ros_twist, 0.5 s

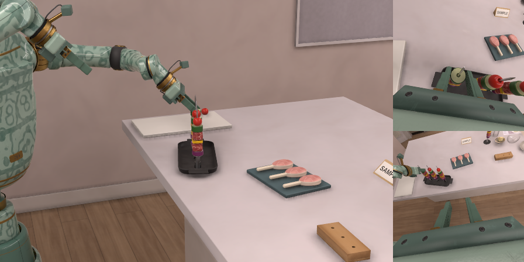R 525 -125 391, 48 52 -70, 74 -68 1, 34. L 604 382 149, 64 31 -71, 44 -90 0, 34. Base. Camera 1447 -1416 734, -40 86 -32, 91 42 -1

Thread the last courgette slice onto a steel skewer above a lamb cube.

right_twist: {linear: {x: 0.000, y: 0.000, z: 0.000}, angular: {x: 0.00, y: 0.00, z: 0.00}}
right_gripper: {position: 0.034}
left_twist: {linear: {x: -0.001, y: 0.000, z: 0.000}, angular: {x: 0.00, y: 0.00, z: 0.00}}
left_gripper: {position: 0.049}
cmd_vel: {linear: {x: 0.000, y: 0.000}, angular: {z: 0.000}}
